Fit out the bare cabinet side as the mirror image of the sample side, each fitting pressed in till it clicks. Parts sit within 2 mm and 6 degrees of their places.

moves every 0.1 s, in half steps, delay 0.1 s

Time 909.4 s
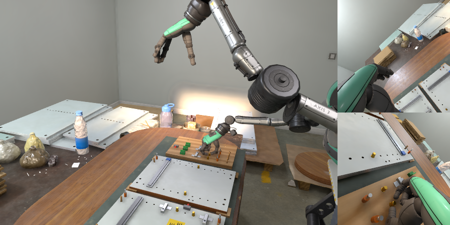C519 R559669557499600500401499484009t517530606i518564608m507544574r490540566l479539559e660609535 L507529463500600501590500455096t515512623i521394624m504394625r487393622l472396602e563538400

Ri500495500
Ri501495500
Rt500502500i501495500
Ri501495500
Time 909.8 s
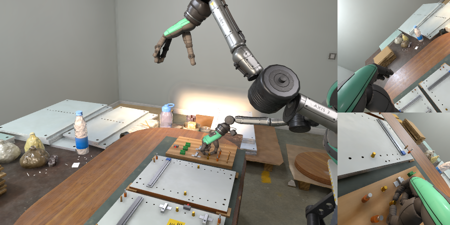C519 R559669557499600500401499484001t517534607i518558608m507544574r490540566l479539559e660609535 L507529463500600501590500455096t515512623i521394624m504394625r487393622l472396602e563538400

Rt500498499i500499499
Rt501501498i500497498m500500498r500501498l500500499
Rt501503498m500500497r500500497l500500497
Rt501504498i501497498m500500497r500500497
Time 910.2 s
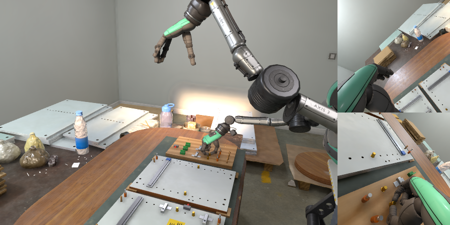C519 R559669557499600500401499484001t518534606i519556608m507544573r490540565l479539559e660609535 L507529463500600501590500455096t515512623i521394624m504394625r487393622l472396602e563538400

Rt500504499i501496499m500500497r500500497l501500497
Rm500500497r500500497
Ri500496498m500500497r500500497l501501498
Rm500500497r500500497l500501498
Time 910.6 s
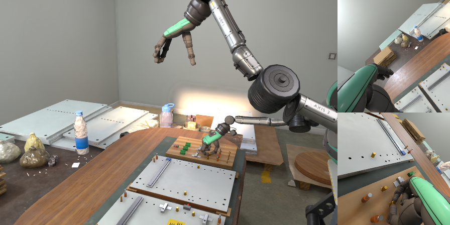C519 R559669557499600500401499484000t518535606i519555608m507544570r490540562l479539556e660609535 L507529463500600501590500455096t515512623i521394624m504394625r487393622l472396602e563538400

R500492500
R500480500m500500497r500501498l500501498
R500460498
R500440496500502502500t500502499i500498499r500502499
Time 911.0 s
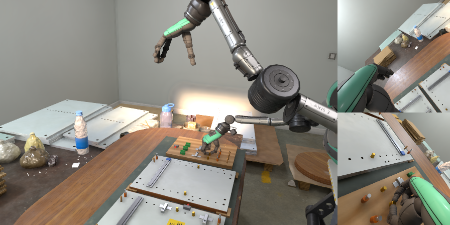C519 R559667557499600500401499484000t517535606i519555608m507544566r490540559l479540553e660609535 L507529463500600501590500455096t515512623i521394624m504394625r487393622l472396602e563538400

R494432477m500500501r499501500l500500501
R484438442500504502500m500500502r499501501
R475454411500506502500r500500502l500499502e502498502
R471468394500506502500m500500502
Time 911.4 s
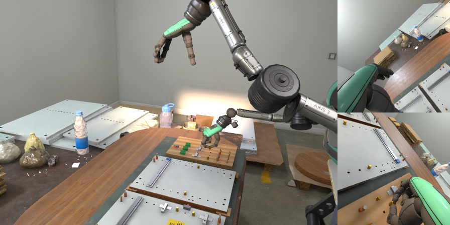C519 R557654550498600501401498486000t517535606i519556608m507544566r490542559l478541553e663607537 L507529463500600501590500455096t515512623i521394624m504394625r487393622l472396602e563538400

R471478392500506502500
R471482390498506502500
R471486390498506502500t501503499i501497498
R471488390500506502500t501504499i501496498m500500499r500500499l500501499
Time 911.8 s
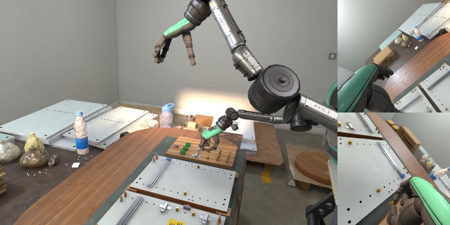C519 R551650528497600500401497491000t517535606i519556608m507544568r490541560l478540554e659610534 L507530463500600501590500455096t515512623i521394624m504394625r487393622l472396602e563538400

R470492388500506502500m500500498r500501498
R472498388500506502500
R472504388500504502500l501500499
R471508390500504502500
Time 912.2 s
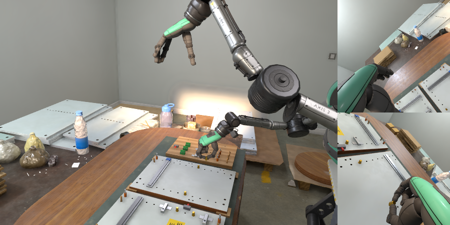C519 R545649506496600500400496495000t518535606i519555608m507544566r490542558l478541553e651615526 L507529463500600501590500455096t515512623i521394624m504394625r487393622l472396602e563538400

R471512392500506502500
R471514390500506502500
R473518391500506504500
R473524393500506504500
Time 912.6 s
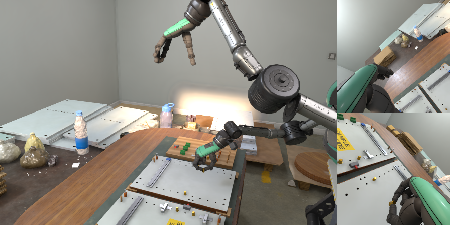C519 R539652484495600500400495499000t518535606i519555608m507544566r490542558l479541553e643619514 L507529463500600501590500455096t515512623i521394624m504394625r487393622l472396602e563538400

R479538411
R486552442500504502500
R495558473t500504498m500501499r499500499
R499546490
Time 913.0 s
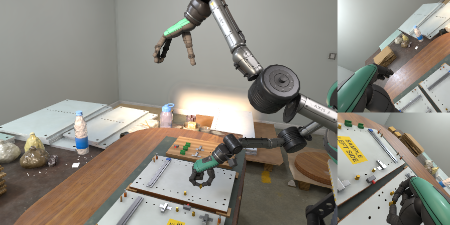C519 R535660469493600500400493502000t518535606i519555608m507544566r490542558l479541553e639622504 L507529463500600501590500456096t515512623i521394624m504394625r487393622l472396602e563538400

R500528498
Rt500503499
Rt500502500i500497499m500499501r500500501
Rl500500501
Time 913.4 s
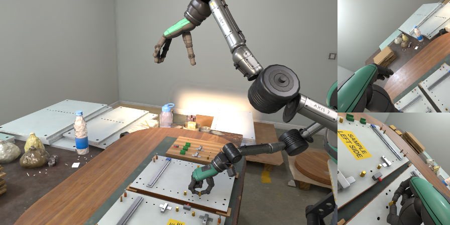C519 R535666468493600500400493502000t517535606i519556608m507545565r490542558l479541553e640622503 L507529463500600501590500455096t515512623i521394624m504394625r487393622l472396602e563538400

Rm500499502r500499502
Rt501502498l500500502
R502500502
R502502502500500498500
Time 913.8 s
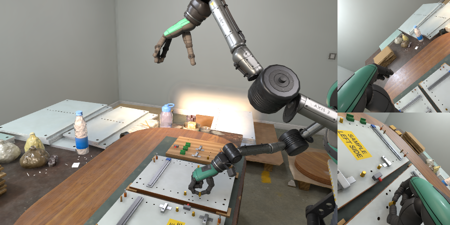C519 R535665468493600500400493502000t518535606i519556609m507544567r490541560l478541554e640622503 L507529463500600501590500455096t515512623i521394624m504394625r487393622l472396602e563538400

R504506502500500496500
R504506500
R502506500498498498500
R500506500
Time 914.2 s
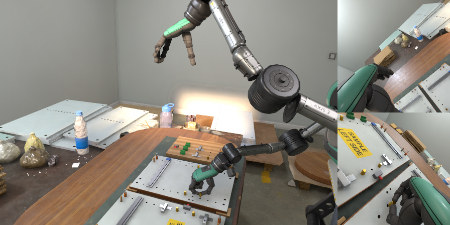C519 R536667468495600500400495502000t518535606i519555609m507544567r490541560l478541555e640622503 L507529463500600501590500455096t515512623i521394624m504394625r487393622l472396602e563538400

R500506500500500500500
R500504500
hold
R500502500
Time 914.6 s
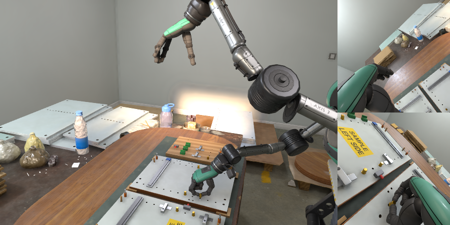C519 R535668468495600499400495502000t518535606i519555608m507544567r490541560l478541555e640622503 L507529463500600501590500455096t515512623i521394624m504394625r487393622l472396602e563538400

hold
Rt500502500i501497498m500500501
R502502500
R502508500
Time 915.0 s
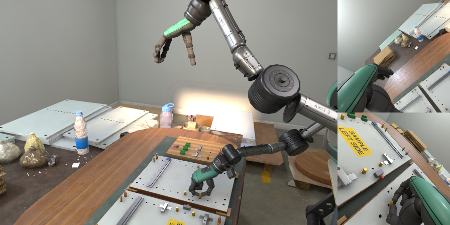C519 R535668468495600499400495502000t518535606i519555608m507543567r490541560l478541555e640622503 L507529463500600501590500455096t515512623i521394624m504394625r487393622l472396602e563538400

R502516500i500496498
R502520502t499503499m500501499l501500499
R504524502t500503500m500501498r500501499e502500504
R506528505i501496499r500501498l501500498
